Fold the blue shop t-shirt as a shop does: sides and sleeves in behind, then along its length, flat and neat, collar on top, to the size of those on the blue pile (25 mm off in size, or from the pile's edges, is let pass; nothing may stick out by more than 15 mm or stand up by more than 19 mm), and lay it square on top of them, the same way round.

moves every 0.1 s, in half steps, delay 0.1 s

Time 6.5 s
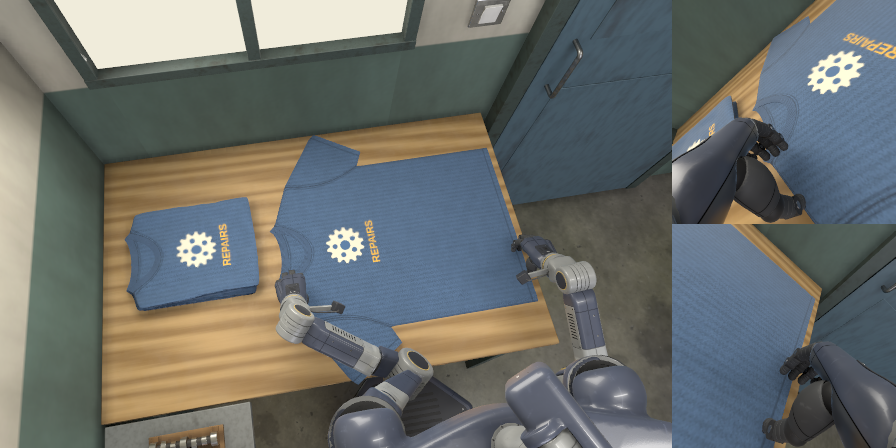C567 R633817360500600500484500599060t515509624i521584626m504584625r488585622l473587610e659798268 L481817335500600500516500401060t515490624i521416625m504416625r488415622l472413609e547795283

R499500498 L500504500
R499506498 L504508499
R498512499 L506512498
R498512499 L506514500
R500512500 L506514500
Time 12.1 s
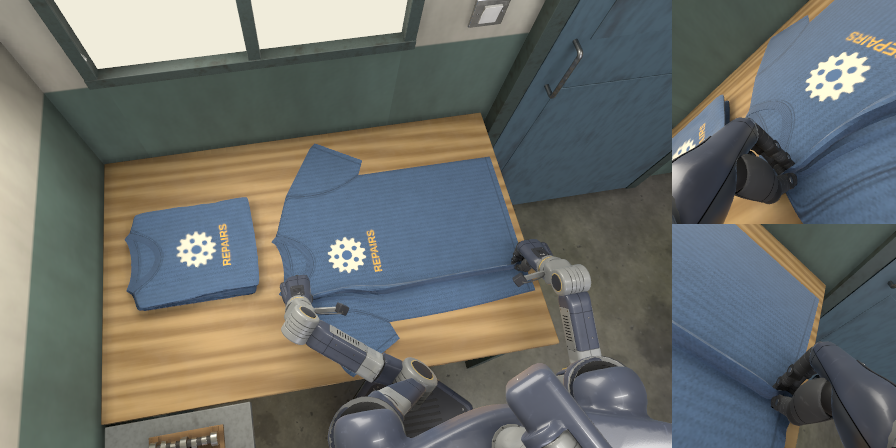C567 R633823361500600500484500599000t516537625i522551626m505550625r488547622l473549609e656800266 L483823336500600501516501401000t515464625i521449626m505449626r488453622l472451610e549796278

R499504498
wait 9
R499506498
hold
R499504498
Lm499512494
hold
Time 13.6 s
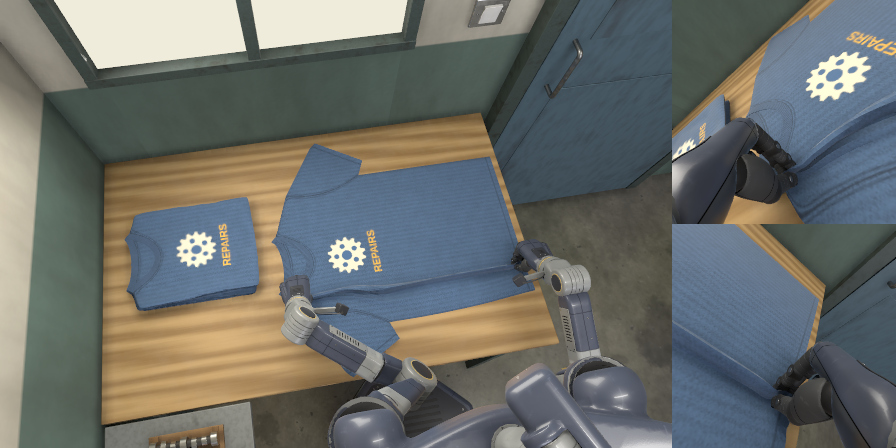C567 R633823361500600500484500599000t516538625i522551626m505550625r488547622l473549609e656800265 L483823336500600501516501401000t516464625i522449626m505449626r488453622l472451610e549796278

hold
Lt505460479i497523488
L497508497
hold
hold
L497506497i497524488
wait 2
R500502500 L497504497
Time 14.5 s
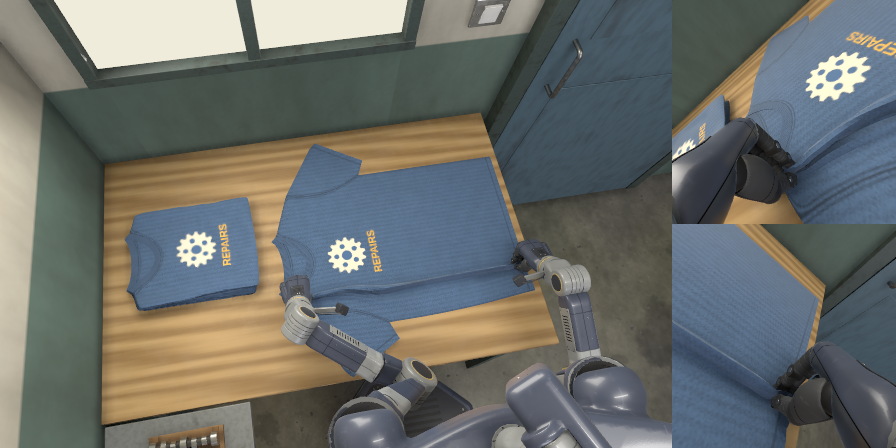C567 R633823361500600500484500599000t516538625i522551626m505550625r488547622l473549609e656800266 L483823336500600501516501401000t515464625i521449626m502450625r488453622l472451610e549796278

R500498500 L497500497
R500492500502500499500 L498494499
R501484502 L498486501
R499474502504500499500 L498476501502500499500
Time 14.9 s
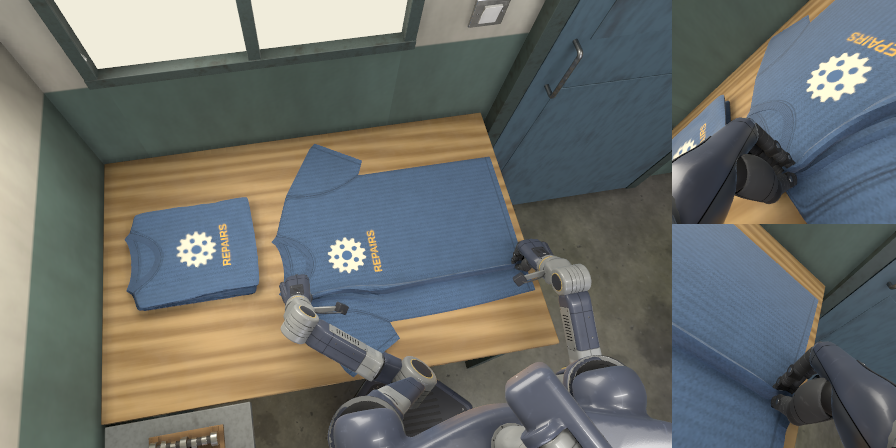C567 R633822361500600500484500599000t516538625i522551626m505550625r488547622l473549609e656800266 L483822336500600500516500401000t515464625i522449626m502450626r488453622l472451610e548796278

R499468502 L496470501504500501500
R500464506504500501500 L497464503504500501500
R500460508504500501500 L498460507504500501500
R499456511506500500500 L496456509504500501500
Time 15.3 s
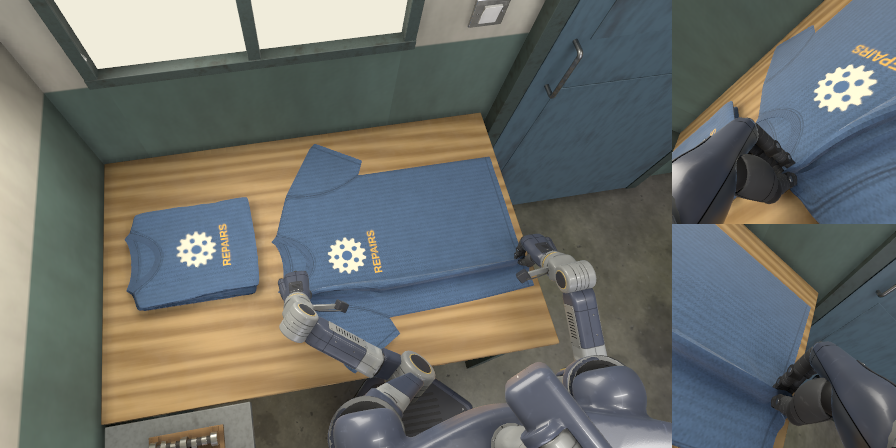C567 R633815363500600503484497599000t516538625i522551626m505550625r488547622l473549609e659799269 L483815337500600503516503401000t515464625i522449626m502450626r488453622l472451610e548795281

R497454513506498500500 L494454510504498501500e497480536
R497452513506500500500 L495452512506498500500
R498452515507500502500 L496452516506500500500
R496452517507500502500 L496454516506500500500
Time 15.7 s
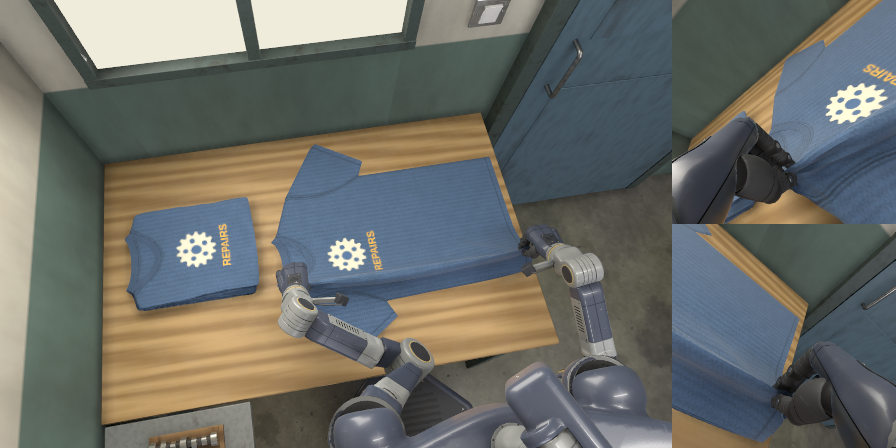C567 R632803367499600508483492598000t516538625i522551626m505550625r488547622l473549609e664795276 L482803341499600507517507402000t515464625i522449626m502450626r488453622l472451610e546790290

R494452518506500500500e525474533 L496454517506500500500
R495452520508500500500e523474531 L494454518507500502500
R495454522509500502500e519476532 L495454520509500502500
R496454524507500502500e515476535 L493454522508500500500
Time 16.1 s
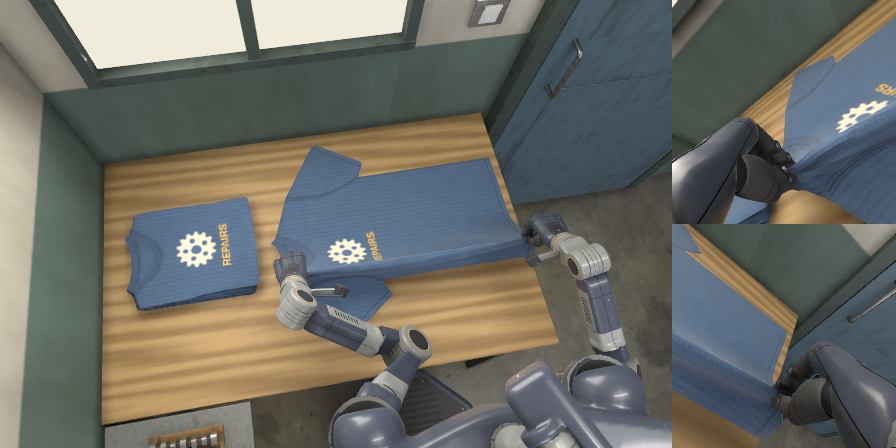C567 R631794371498599513483487598000t516538625i522551626m505550625r488547622l473549609e668790281 L481794345498599512517512402000t515464625i522449626m502450626r488453622l472451610e545787295

R496454524506500500500e513476536 L494456524506500500500
R496456526508500500500e511476534 L494456526506500500500
R495456528509500502500e510476532 L494456526509500502500
R493454529509500502500 L493456529509500502500
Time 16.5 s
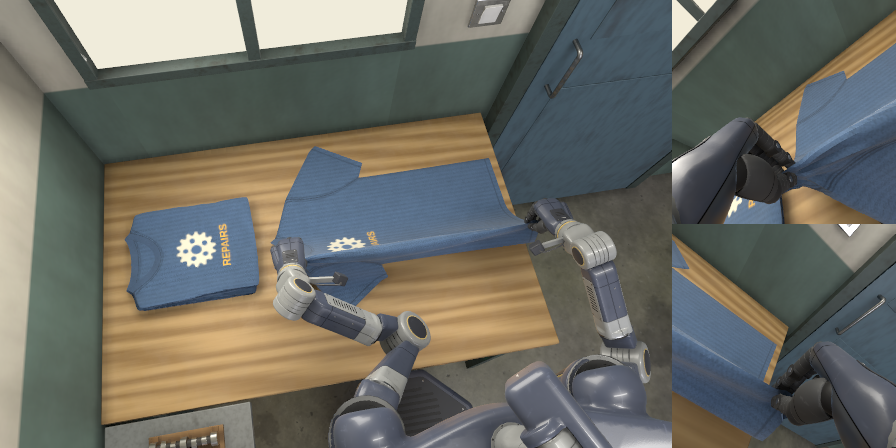C567 R631785377497598518484482597000t516538625i522551626m505550625r488547622l473549609e671785289 L480784352497599517517517403000t515464625i522449626m502450626r488453622l472451610e544781302

R495456530506500500500 L493458531506500500500
R493458531506500500500 L492458531506500500500
R494458533509500502500 L492460533509500502500
R493458535509500502500 L493460535509500502500e495470522
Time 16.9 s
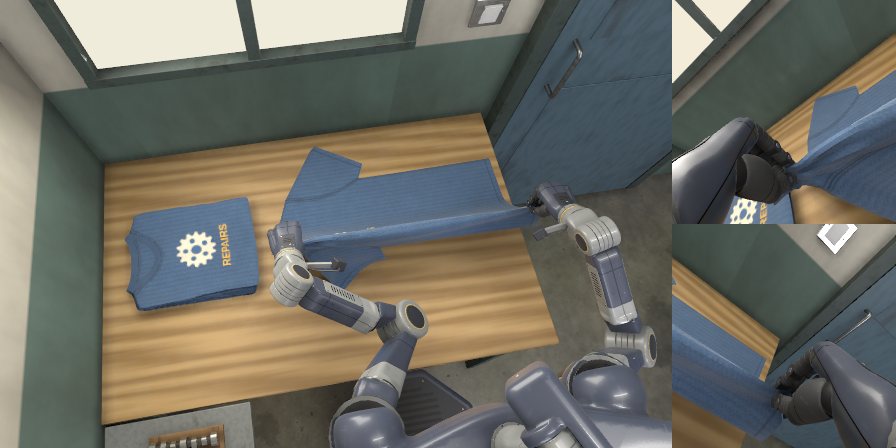C567 R629775385496597523484477596000t516538625i522551626m505550626r488547622l473549609e673779297 L479775359496597522516522404000t515464625i522449626m502450626r488453622l472451610e542776307

R493460535508500500500 L493460537509500502500
R493460537508500500500 L491462537508500500500
R493462537506500500500 L491464537506500500500
R493466535506500500500 L491466535507500502500
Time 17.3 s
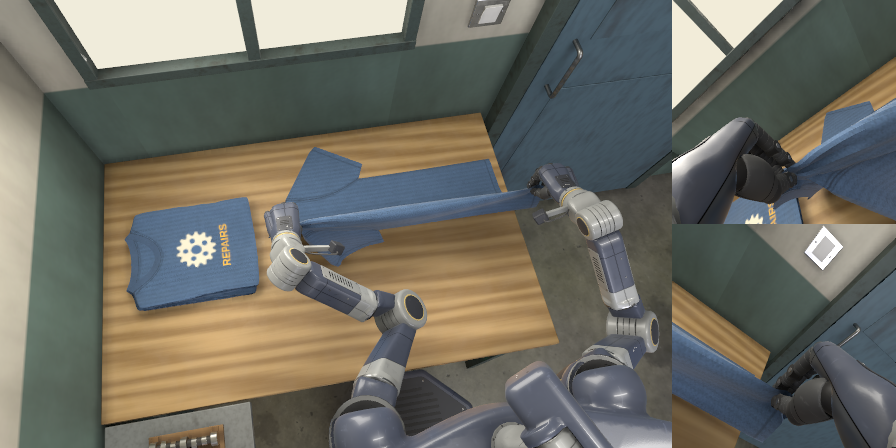C567 R628767394496596528484471594000t516538625i522551626m505550626r488547622l473549609e672773304 L477767368496596527516528405000t515464625i522449626m502450626r488453622l472451610e540770312

R494470533507500502500e496476526 L492470533507500502500
R495474528507500502500e497478521 L493474529506500500500
R496478524 L496478524
R495482520504502499500 L495482520504500501500
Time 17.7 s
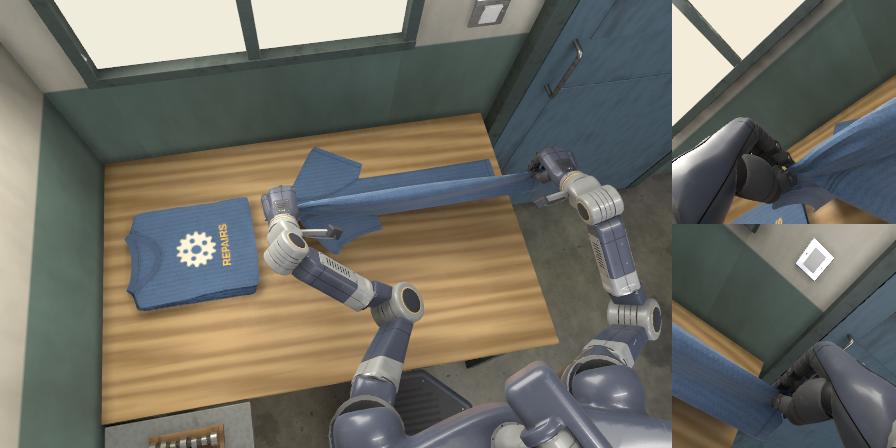C567 R627760402495595532484468593000t516538625i522551626m505550626r488547622l473549609e671767311 L476760376495595531516531406000t515464625i522449626m501450626r488453622l472451610e538764316

R495486514504502499500 L495488514
R498490507 L496492509
R499492502 L497494505502500499500
R498496501
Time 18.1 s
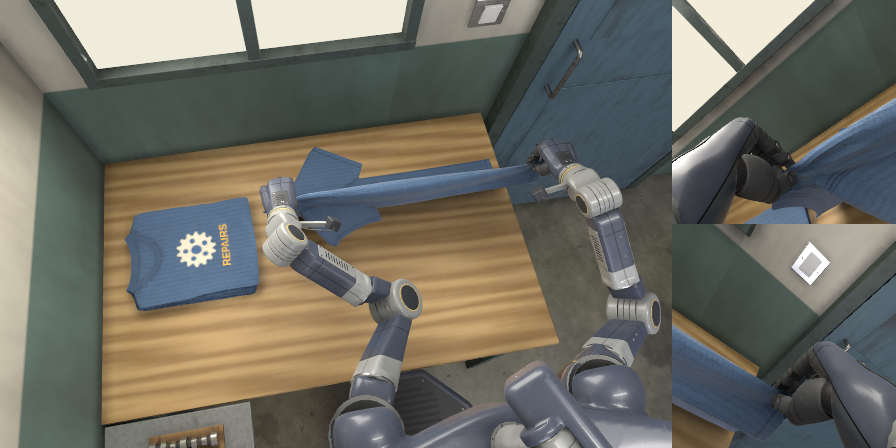C567 R626758405495594533485466593000t516538625i522551626m505550626r488547622l473549609e671766313 L475758379495594532516533407000t515464625i522449626m501450626r488453622l472451610e537763316

hold
hold
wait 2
L499498496
L497498495
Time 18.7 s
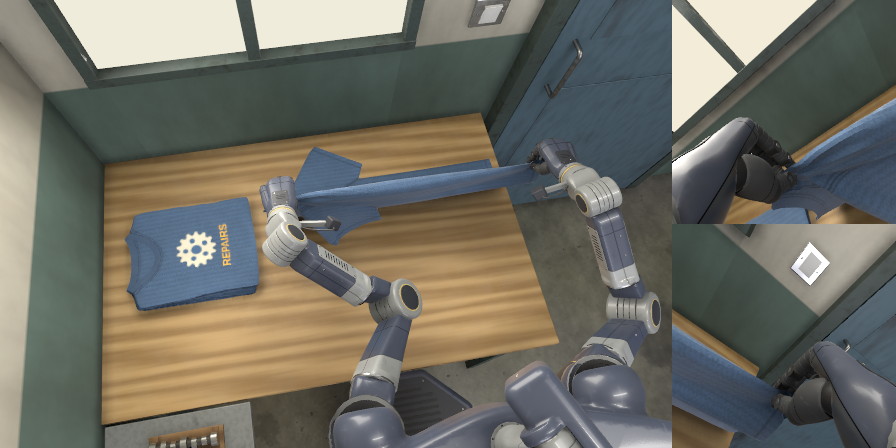C567 R626758405495594533485466593000t516538625i522551626m505550626r488547622l473549609e670766313 L475758379495594533515533407000t515464625i522449626m501450626r488453622l472451610e537763316

hold
hold
L499498496
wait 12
L498498499e487514497
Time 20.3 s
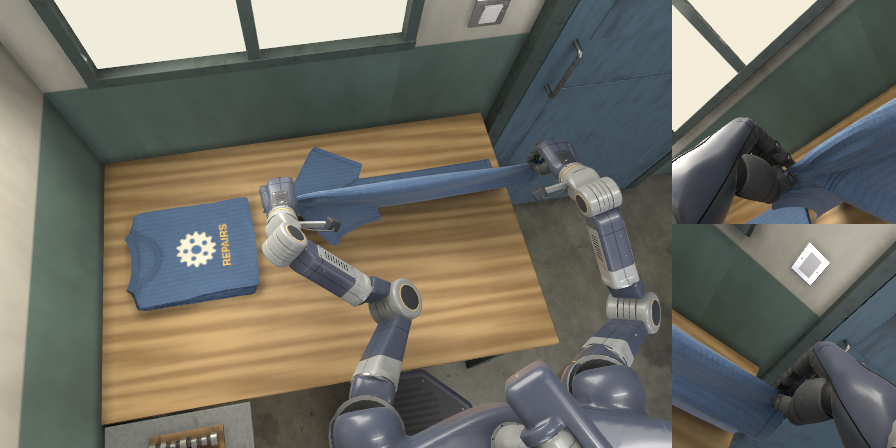C567 R626758405495594533485466593000t516538625i522551626m505550626r488547622l473549609e670766313 L475758379495594533515533407000t515464625i522449626m501450626r488453622l472451610e537763316

Le467536492
Le453548487
Le449548486
L499498496502500499500e448542484
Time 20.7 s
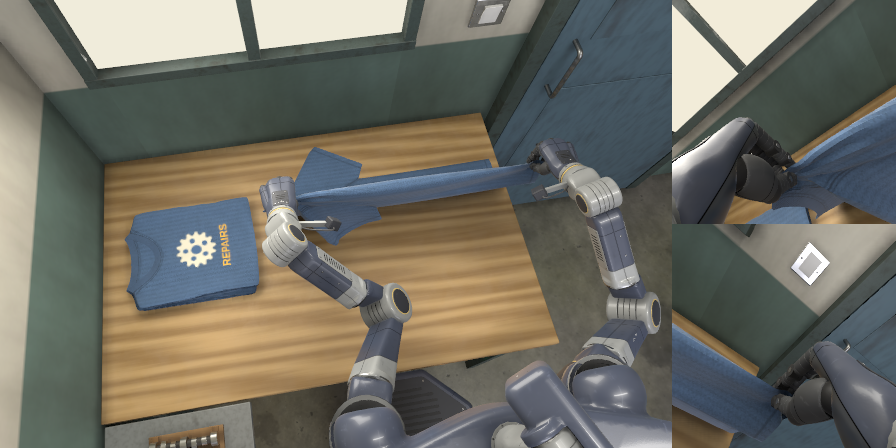C567 R626758405495594533485466593000t516538625i522551626m505550626r488547622l473549609e670766313 L475758379495594533516533407000t515464625i522449626m501450626r488453622l472451610e531769315

R499496498 Le448538483
Le448532483
L497502497e459524486
R499500496 L498504499e475514490
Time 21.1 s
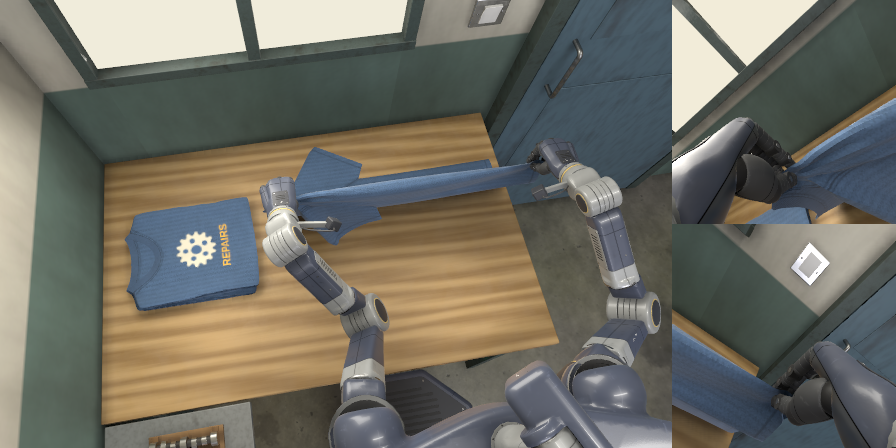C567 R626758405495594533485466593000t516538625i522551626m505550626r488547622l473549609e670765313 L475758379494594533516534407000t515464625i522449626m502450626r488453622l472451610e519778311

R499506496 L499504498e488510493
R499510498 L499508496e497508495
R499512498 L499514496
R499516496 L499518496
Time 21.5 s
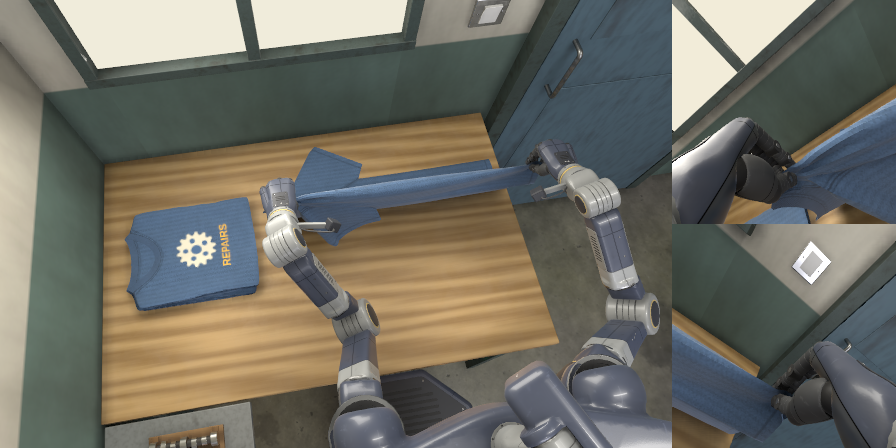C567 R626760405495594533485466593000t516538625i522551626m505550626r488547622l473549609e670767313 L475760379495594533516534407000t515464625i522449626m502450626r488453622l472451610e516781309

R500520494 L499520496
R500524494 L498524494
R500528494 L500528494
R500530494 L500532492
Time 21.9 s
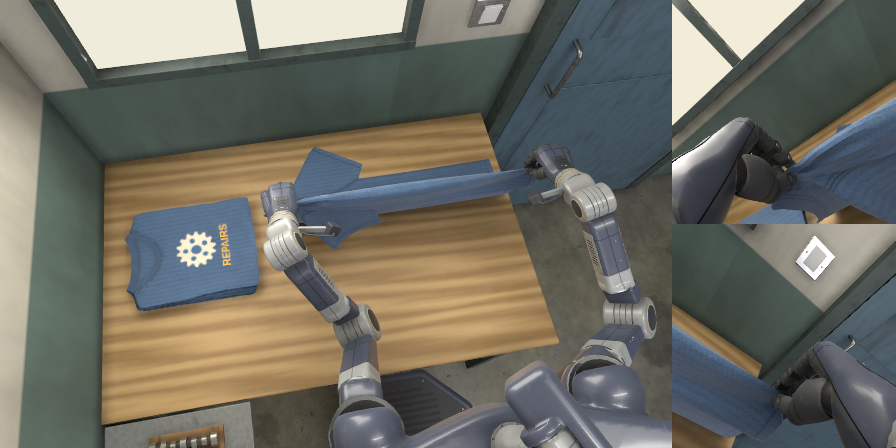C567 R626765404495594533485466593000t516538625i522551626m505550626r488547622l473549609e670771310 L475765378495594533516534407000t515464625i522449626m502450626r488453622l472451610e517785305

R500532492 L499532490
R501534487502500501500 L499534488
R502534483 L502536483
R502534477e500526469 L503536479
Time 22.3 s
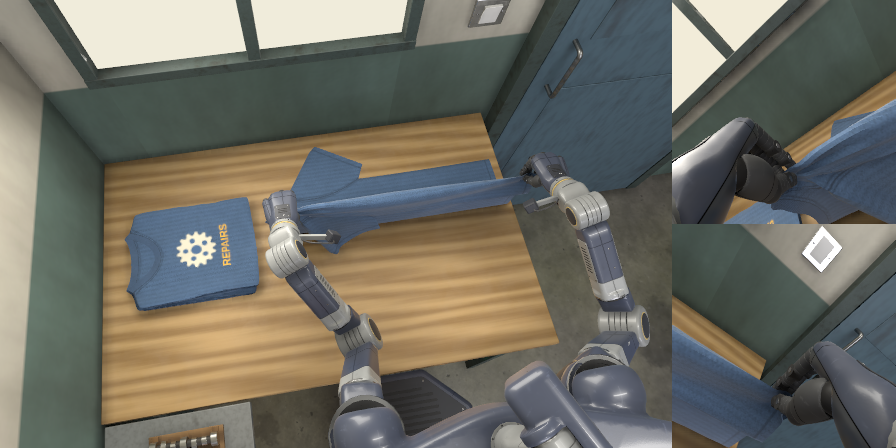C567 R626772403495594534485466593000t516538625i522551626m505550626r488547622l473549609e669776306 L476772377495594533516534407000t515464625i522449626m502450626r488453622l472451610e518789301

R503534472502500499500 L503534472502500501500
R505534470 L504534468
R506534466 L504534466
R505534464 L503534464
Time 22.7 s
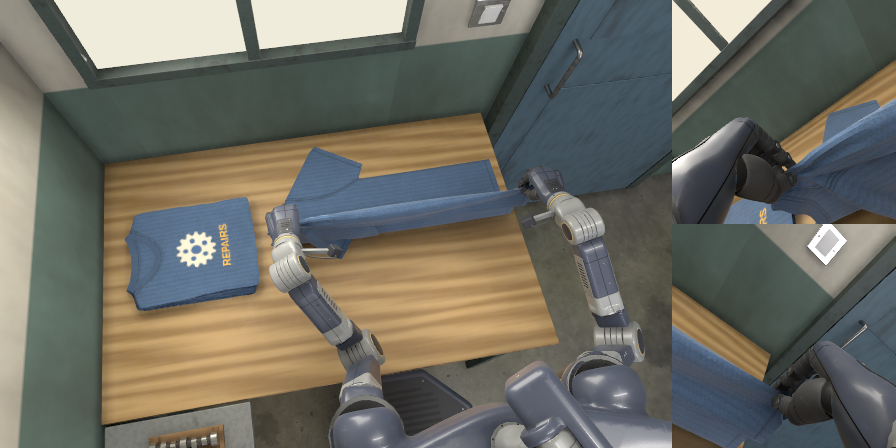C567 R627781397495593535485464592000t516538625i522551626m505550626r488547622l473549609e667785296 L477781371494594534516535408000t515464625i522449626m502450626r488453622l472451610e520797291

R505532462 L505532462502500499500
R506530459502498499500 L506532459
R507530457 L505532457
R507530457e482530447 L505530457
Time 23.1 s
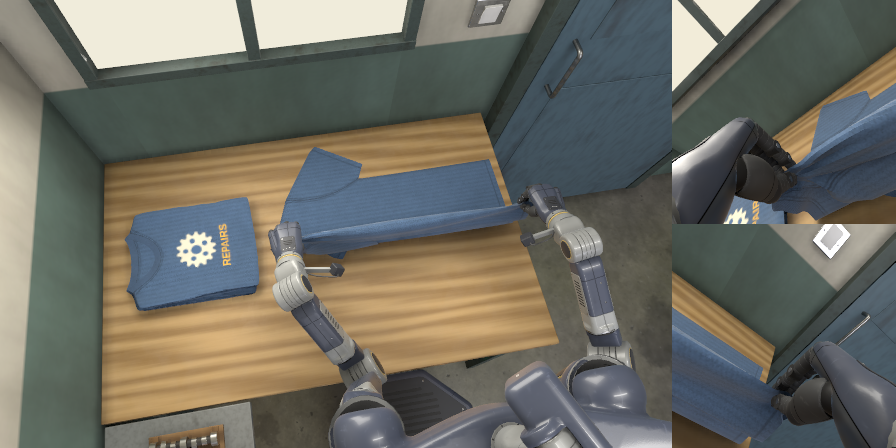C567 R629787389494593536484464592000t516538625i522551626m505550626r488547622l473549609e665791288 L478787364494593535516536408000t515464625i522449626m502450626r488453622l472451610e521802282

R505530457e478528448 L505530457
R505530457500500500500e471528445 L505530457502500499500
R505530457e465530445 L505530457
R505528457e459530447 L505530457
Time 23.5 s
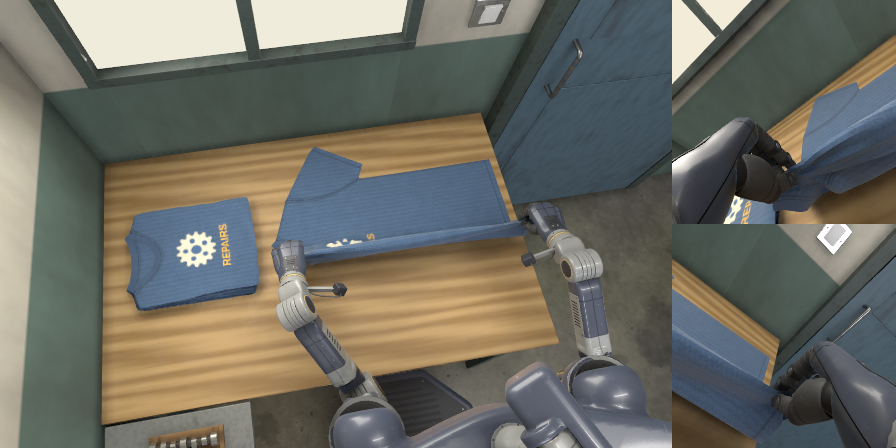C567 R630794380494593536484463592000t516538625i522551626m505550626r488547622l473549609e659798275 L479794355494593536516536408000t515464625i522449626m502450626r488453622l472451610e521807268

R506530459502500499500e450528449 L506530459502500499500
R506530461e430530452 L505530462
R506526466e410530463 L506528466502500501500
R505522470502500499500e381530481 L505524470
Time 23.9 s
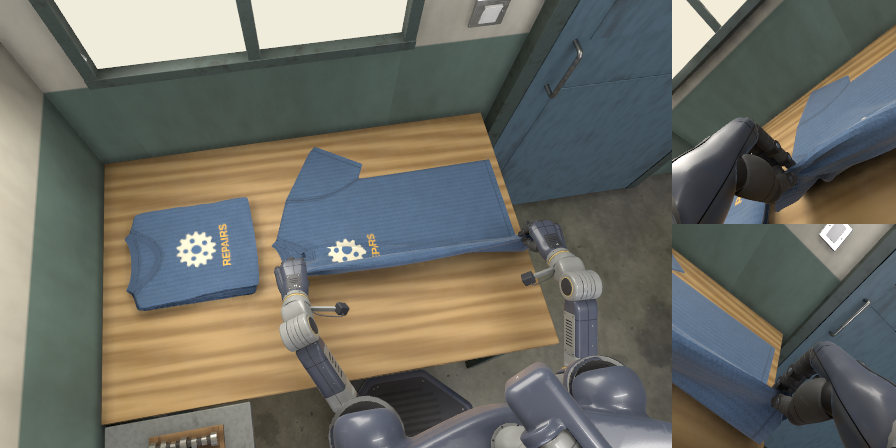C567 R632801372494592538484462591000t516538625i522551626m505550626r488547622l473549609e647805263 L481801346494593537516537409000t515464625i522449626m501450626r488453622l472451610e520810252

R505520472e342526504 L505524470502500499500
R506522467502500501500 L504526466502500499500
R504530460e343488518 L505528462502500499500
R506528459502500499500e389480508 L506528459504500499500
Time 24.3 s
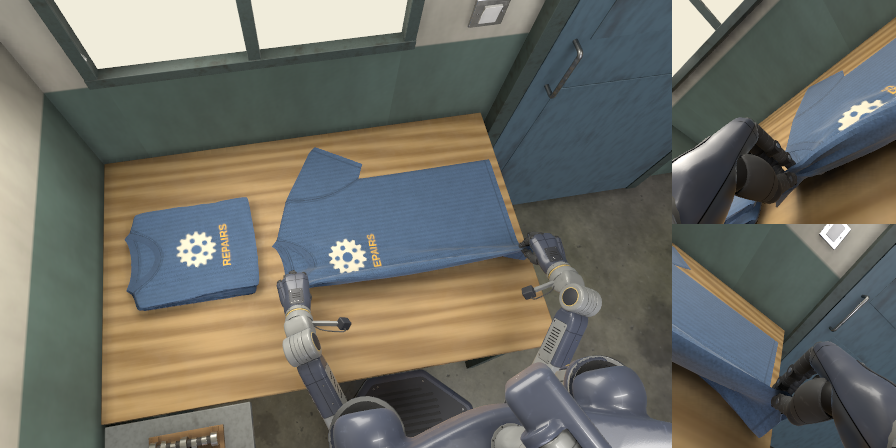C567 R633807364493591540485459590000t516538625i522551626m505550626r488547622l473549609e605808264 L482808338494592538516539409000t515464625i522449626m501450626r488453622l472451610e517807232

R505528457e425480497 L508526459504500501500
R507528457502500499500e448482489 L508524459
R508526459e461484485 L506524459
R506522461e471486485 L506522459502500499500
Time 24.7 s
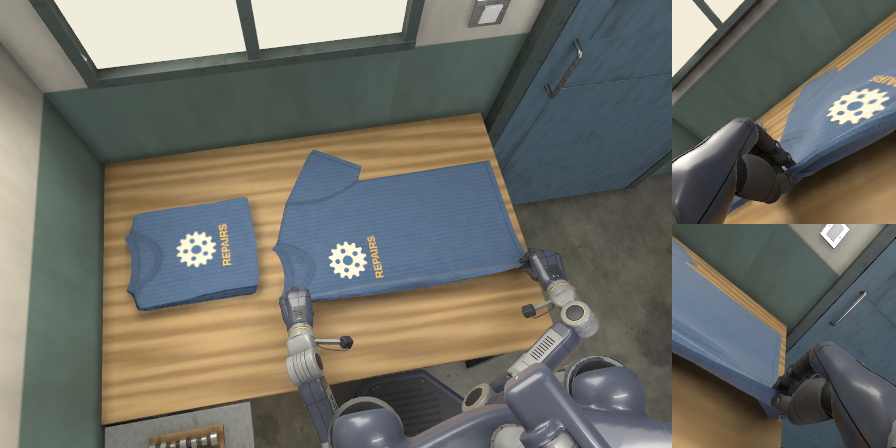C567 R634813355494591542485458589000t516538625i522551626m505550626r488547622l473549609e591804262 L483813330493591540516541410000t515464625i522449626m501450626r488453622l472451610e516801215

R506518461500500500500e478488485 L506520461
R507516463e483492484 L505518464
R506514466e489494482 L506514467
R507512469e492494486 L507510469
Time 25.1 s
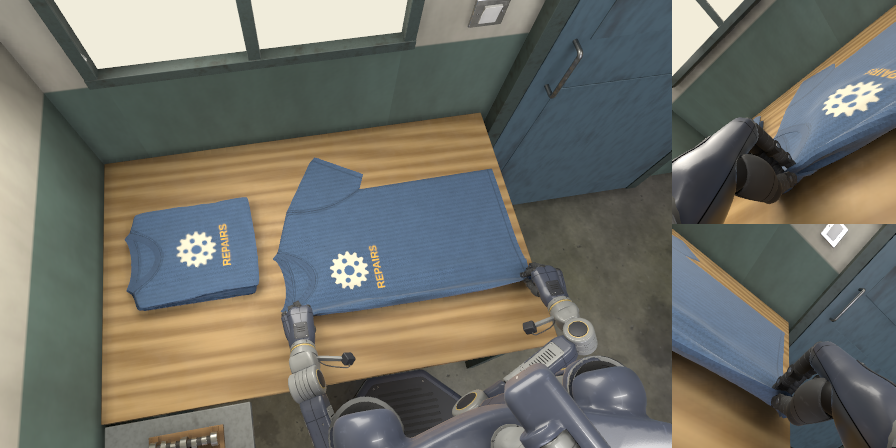C567 R635817348494591542485458589000t516538625i522551626m505550626r488547622l473549609e587802260 L484817322494591541516541410000t515464625i522449626m501450626r488453622l472451610e516795206

R506512474e491494490 L505510472
R504510476 L504510476
R503508481 L503508479
R504504484 L502504483
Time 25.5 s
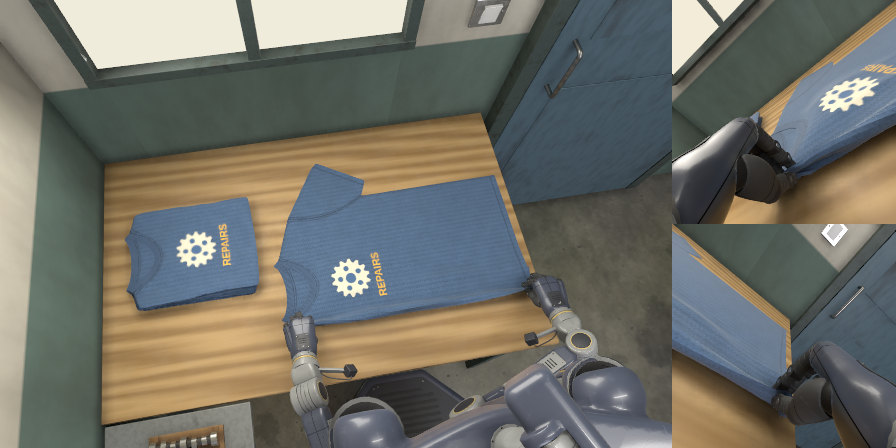C567 R636820342494591542485458589000t516538625i522551626m505550626r488547622l473549609e585800257 L486820317493591541516541410000t515464625i522449626m501449626r488453622l472451610e515790199

R503504487 L503504487
R504502491 L502502491
R502502493 L501502496
L501500498
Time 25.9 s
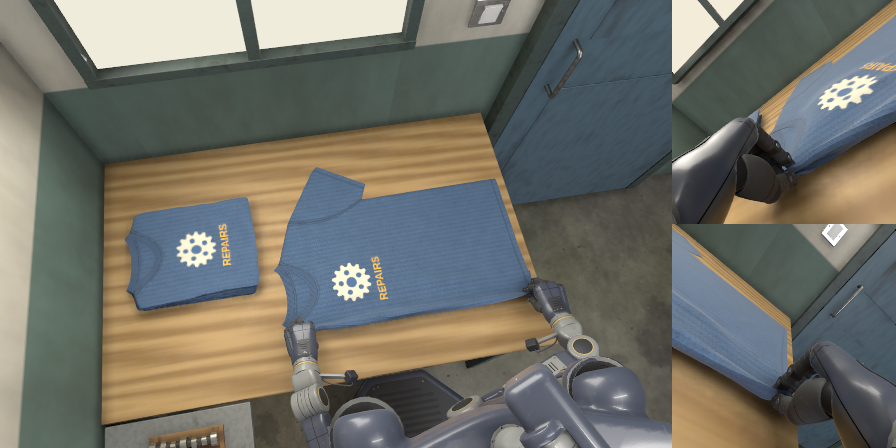C567 R637821339494591542485458589000t516538625i522551626m505550626r488547622l473549609e583799257 L486821314494591541516541410000t515464625i522449626m501449626r488453622l472451610e515786195

L501500498
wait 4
R502500499
R502502501 L502500501
hold
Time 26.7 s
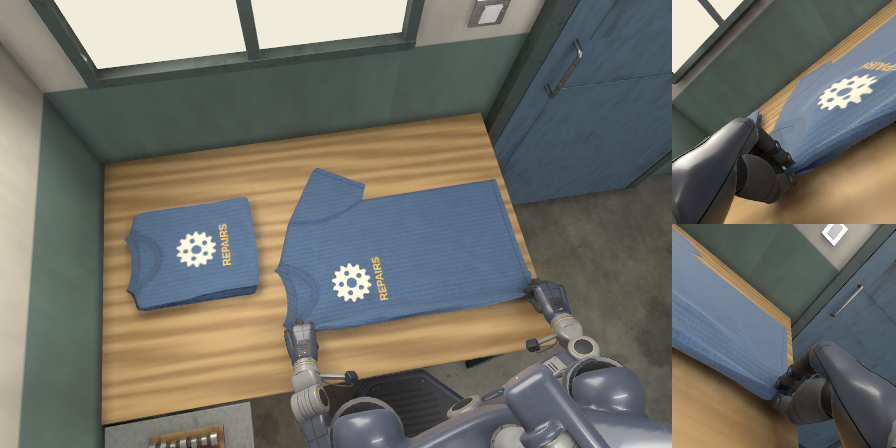C567 R637821339494591542485458589000t516538625i522551626m505550626r488547622l473549609e583799257 L486821314494591541516541410000t515464625i522449626m501449626r488453622l472451610e515786195

R502500499
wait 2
Rt504534483i497480491m499492495r500502500l499502501 L499498498t504464483i497521490m503509495r500498500l499498500
R502498499t501514493i499501499m499506499r499511501l497512502 L499496498t502485494i499503498m502496499r499489501l497487502
R501496498t500486500i499520501m499521501r498527501l497526502 Lt500514500i500480501m501478501r498472501l498473501
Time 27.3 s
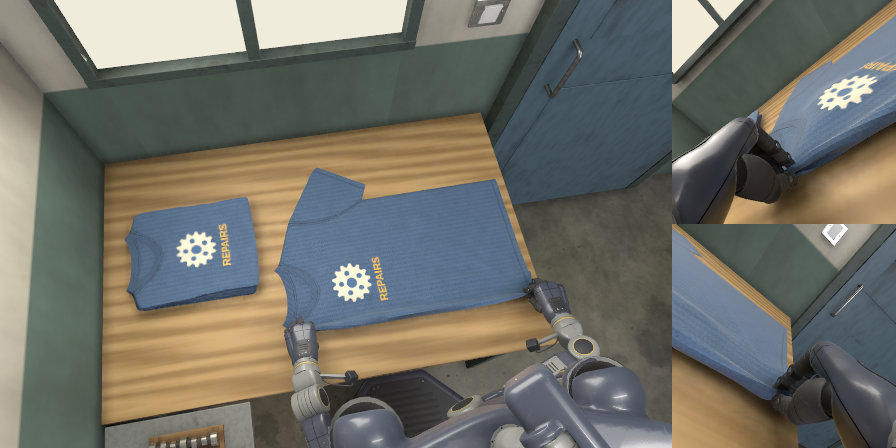C567 R637821339494591542485458589000t516538625i522552626m504550625r488548622l472550610e584800257 L486821314494591541516541410000t515464625i522449626m502449626r488452622l472450610e515786196

R499496498t499472501i499526500m501525501r499528500l500527500 L502496499t500524500i499473500m501473501r499471500l500472500
R500496500t499467501i499527498m501520500r501519499l502522498 L500494500t499530500i499475499m501478499r501480499
R500496500t500482500i500515498m500514499r502510499 Lt500517499i499484498m501487498r502490498l501490498
R500498500t500491499i500505499r501507499l501506499 L502496499t500507500i500494499r501495499l502494499
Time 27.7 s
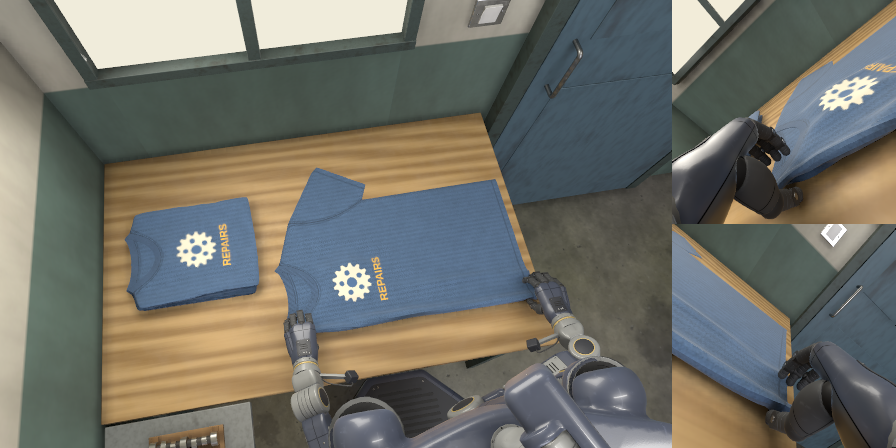C567 R637820339494591542485458589047t515516624i521580626m504576626r487577622l471580610e584800257 L486820314493591541516541410048t515485624i521422626m504422626r487422622l471420610e516786196

R500498500t500494500 Lt500504500m500497500
R501498498 L502496499
R501496498 L499496498
R501496498 L499494498t499500500
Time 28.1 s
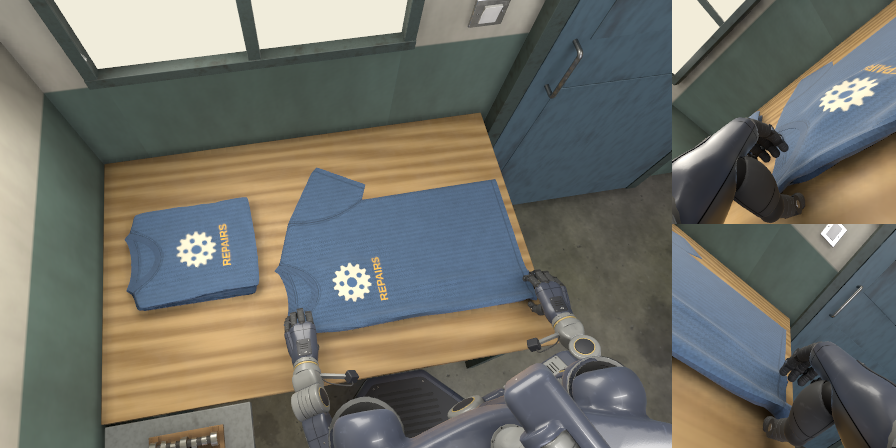C567 R637819339494591542485458589056t515511624i521582625m504582625r487583621l472584610e584800257 L486819314494591541516541410057t515490624i521418625m504418625r487418622l472415610e516787196

R501494496t499500500 L501494496t500498500
R502488493498500501500t500502500 L502490491498500501500
R501484489496500501500 L501484489496500501500
R501480489496500499500t500502500 L503478489496500499500
